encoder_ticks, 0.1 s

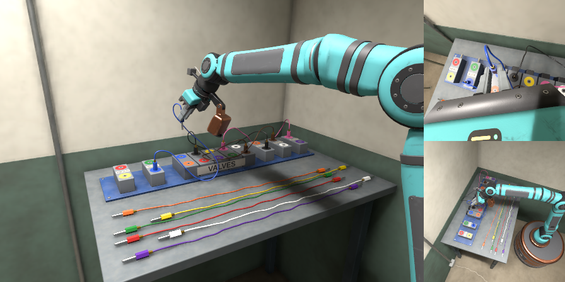R joints -5 10 86 17 45 154, 893 120 215, 61 26 -75, 39 -92 0, 14. Base. Camera 8 513 452, 82 -47 -32, -50 -87 0
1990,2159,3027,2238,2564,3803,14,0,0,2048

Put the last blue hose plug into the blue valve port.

1987,2169,3066,2248,2500,3797,0,0,0,2048
